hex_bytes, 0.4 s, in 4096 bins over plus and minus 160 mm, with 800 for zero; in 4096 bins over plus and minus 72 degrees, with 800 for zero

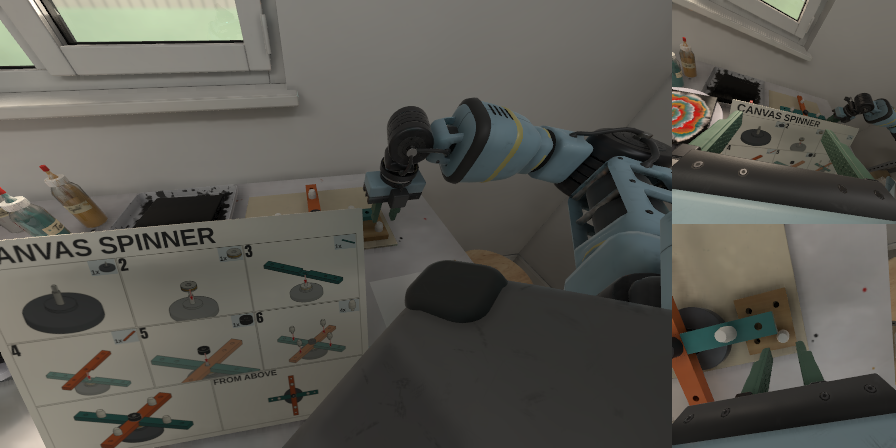R 114 347 407, -3 98 19, 99 0 16, 33. L -292 81 42, 13 39 91, 98 -21 -4, 110. Base. Head -43 43. Camera 432, 0 68 74, 100 0 0

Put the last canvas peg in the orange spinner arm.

8177F7A048107F6803B25800800800800800800000800800800800800
